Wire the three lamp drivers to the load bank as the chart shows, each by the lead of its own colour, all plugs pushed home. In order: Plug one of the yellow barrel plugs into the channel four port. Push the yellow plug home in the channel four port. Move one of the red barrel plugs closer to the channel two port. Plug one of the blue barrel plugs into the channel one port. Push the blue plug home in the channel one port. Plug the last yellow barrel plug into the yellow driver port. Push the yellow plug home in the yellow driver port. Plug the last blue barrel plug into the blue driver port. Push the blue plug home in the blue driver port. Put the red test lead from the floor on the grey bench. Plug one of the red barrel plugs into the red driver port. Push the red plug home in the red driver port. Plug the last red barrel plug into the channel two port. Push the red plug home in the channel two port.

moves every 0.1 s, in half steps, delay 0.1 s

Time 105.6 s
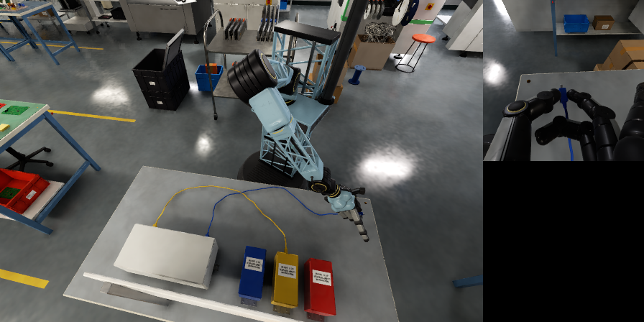C551 R621711348574563476468501405010t500483673i530626656m500516679r470475619e506575395

R411476477498536496500
R407480481497540497500
R410484484497542497500
R413490486497542497500
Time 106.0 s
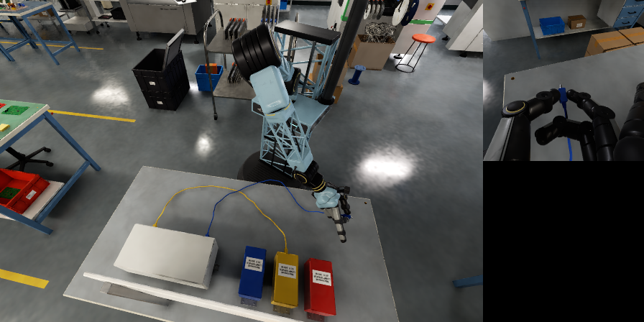C551 R603706344567561457445501417010t500482673i530626656m500515678r470475619e509563402

R412492488497542497500
R414494489497542500500e527470517
R418496490497542500500e530472514
R419498491499542502500e528478510
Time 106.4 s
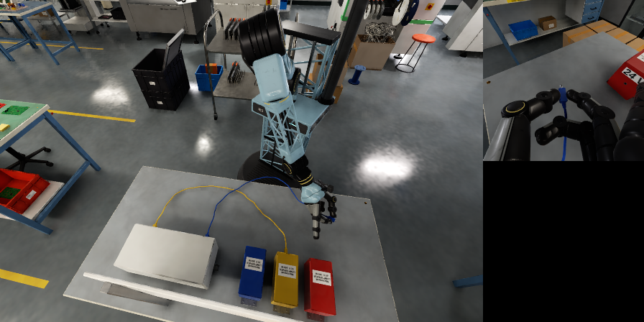C551 R585705340552559439424501435010t500482673i530626656m500515678r470475619e513556406

R419500491500542500500e525482507
R419498491500542500500
R421502493502542501500
R419502491503542503500
